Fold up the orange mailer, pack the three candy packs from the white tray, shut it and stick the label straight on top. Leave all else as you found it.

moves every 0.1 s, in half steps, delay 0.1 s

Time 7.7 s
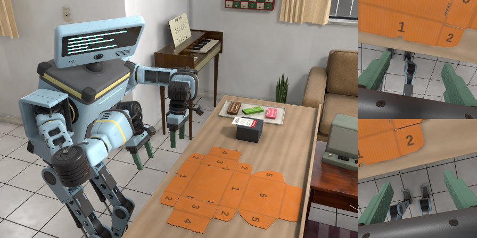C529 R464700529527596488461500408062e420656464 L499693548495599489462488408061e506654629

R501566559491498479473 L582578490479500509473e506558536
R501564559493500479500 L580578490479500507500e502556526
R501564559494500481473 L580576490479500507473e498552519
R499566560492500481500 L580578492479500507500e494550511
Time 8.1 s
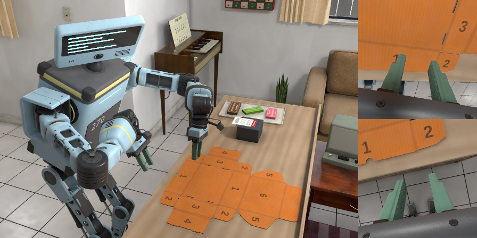C529 R465715542541590483462500408020e432667475 L517711546489596474464471411020e507666635

R501564559491500479480 L580576490479500507480
R501554551494500483500e543540562 L570564491483500506500
R498542539495500487500e540512552 L552552493487500505500
R498522521e525496531 L528528496
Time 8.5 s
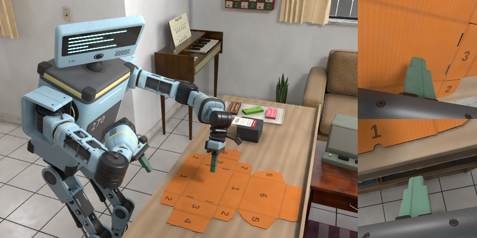C529 R464728554553582478462500408000e443675489 L533727545484591461465458416000e504675633

L508508498
R500500500
hold
L500504500
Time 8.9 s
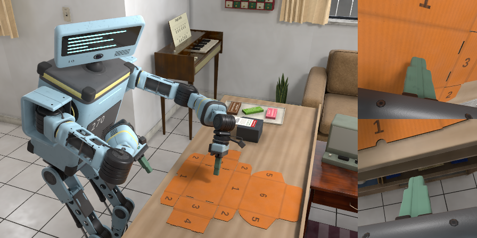C529 R464728554553582478462500408000e444674490 L533727544484591461465458416000e504675632

L500524500
L498544498
L500544498
R502502500 L500534500500498500500
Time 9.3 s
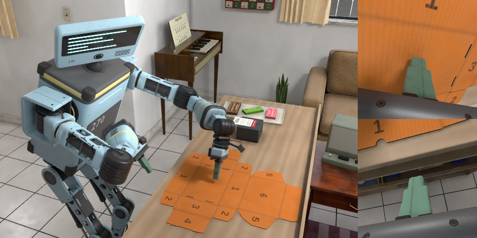C529 R464728554553582478462500408000e444674490 L533734544484591461465458416000e503679631

R502518500 L490518500
R502536500 L476508501
R504542499500498498500 L462508502
R506542499e497516503 L456508504
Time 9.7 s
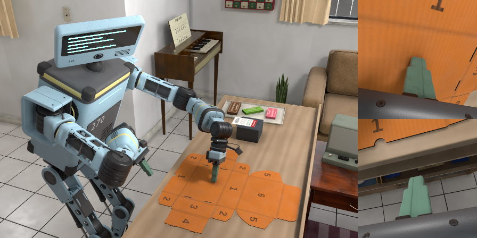C529 R465734554553582478462500407000e442678490 L529735544485591460466458416000e503680634

R504542501e497514503 L453510502
R504538501e497516503 L455510502
R502522500 L453510502e502506518
L454510504
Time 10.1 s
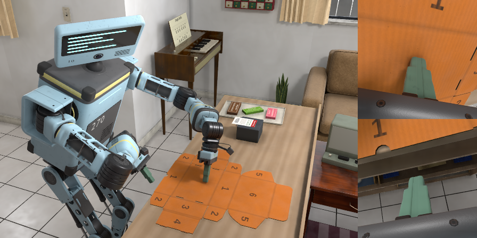C529 R466742555553582478462500407000e442681491 L519735545485591460466458416000e503682639

R500500500 L458510503
L466510502
L482514502
L494516501
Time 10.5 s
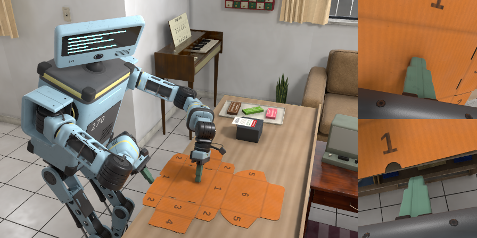C529 R466742555553582478462500407000e442681491 L514736545485591460466458416000e503683641

hold
hold
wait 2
R513498487500496500500
R523498474500494500500
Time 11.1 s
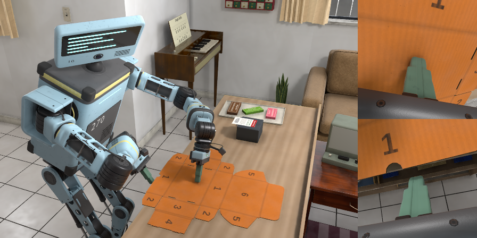C529 R466742554553582479463500407000e441680489 L514736545485590460466457416000e503683641

R516500480
R505500493
R502490500
R504480499
